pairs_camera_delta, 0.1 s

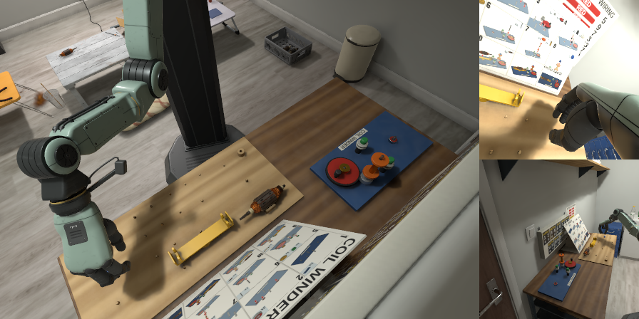R -266 215 578, 5 54 84, 24 81 -53, 23, tips 19 35 149, 31 77 150, 8 77 150, -13 48 80. Base. Camera 673, -5 -54 -84

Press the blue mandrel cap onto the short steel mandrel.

position x=-34 y=+14 z=+1 rotation rx=-0.3 ry=-0.1 rz=+0.3 grip=-1 thumb thumb_x=+0 thumb_y=+0 thumb_z=+0 index index_x=+0 index_y=+0 index_z=+0 middle middle_x=+0 middle_y=-1 middle_z=-1 ring ring_x=+0 ring_y=+0 ring_z=+0 | base forward=+0 left=+0 turn_left=+0.0
